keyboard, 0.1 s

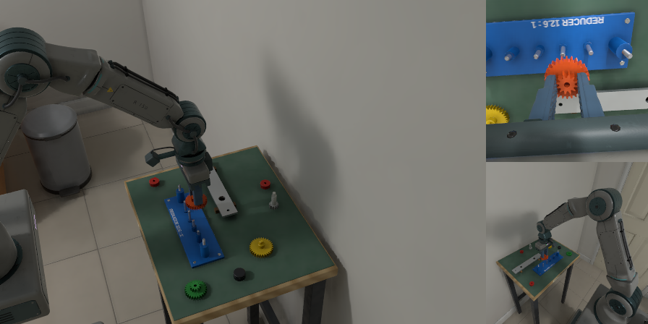R -133 931 941, 1 100 1, -39 0 92, 23. Base. Camera 1014, -1 66 75, 100 2 0

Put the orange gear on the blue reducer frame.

> a4 f3 s2 x23
